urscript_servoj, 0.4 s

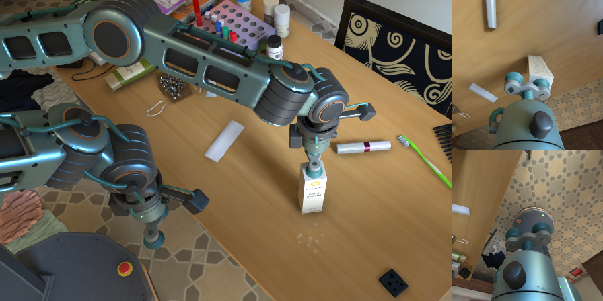R joints 152 -4 36 109 18 -44 22, 458 -37 247, 0 0 -100, 0 -100 0, 40. L joints 110 -5 22 44 41 -60 -25, 714 154 143, 1 0 -100, 0 -100 0, 0. Torso joints 594. Camera 643 -345 913, -11 56 -82, 99 7 -8
servoj([2.6573, -0.0740, 0.6344, 1.9042, 0.3181, -0.7733, 0.3755]) # right
rq_move(0) # right
servoj([1.9204, -0.0921, 0.3830, 0.7628, 0.7184, -1.0537, -0.4301]) # left
rq_move(255) # left
set_torso([0.594])

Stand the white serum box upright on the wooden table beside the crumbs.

servoj([2.6557, -0.0740, 0.6335, 1.9025, 0.3178, -0.7740, 0.3746]) # right
servoj([1.8997, -0.1201, 0.3482, 0.7496, 0.7225, -1.0467, -0.4228]) # left
